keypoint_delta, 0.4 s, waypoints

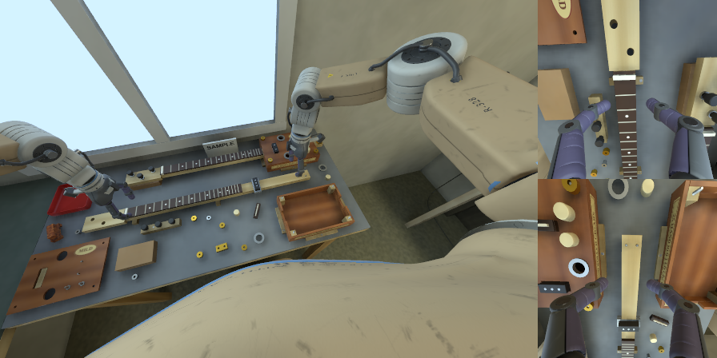R 98 545 406, 0 100 0, 24 0 -97, 55, tips 0 -36 146, 0 36 146. L -474 564 251, 0 100 0, -25 0 97, 52, tips 0 36 146, 0 -33 147. Base. Head -14 57. Camera 645, 0 84 54, 100 0 0

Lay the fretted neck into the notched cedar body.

R402519466498499505502499496t500500500i500501500 L509503503499501503501501495t500501500i500497500 B500500500 E500500
